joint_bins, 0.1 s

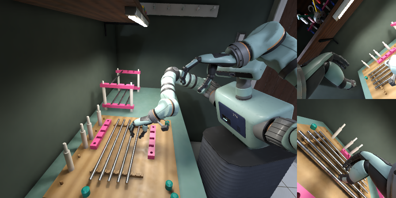R joints 133 34 -99 85 93 -94 130, 674 8 81, 20 -6 -98, 94 -27 21, 21, tips 13 23 104, 18 57 106, 3 56 105. L joints 143 82 -63 111 115 -101 86, 537 172 385, 41 -8 -91, -89 16 -42, 43, tips 9 -11 104, 18 -67 106, 4 -67 105. Torso joints 71. Base. Camera 745 516 512, -21 -88 -42, -98 21 4

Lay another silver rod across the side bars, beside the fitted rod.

128 129 128 129 127 128 128 65 128 128 128 128 128 128 128 128 128 128 128 128 128 128 128 128 137 128 128 128 128 128 128 128 128 128 128 128 128 128
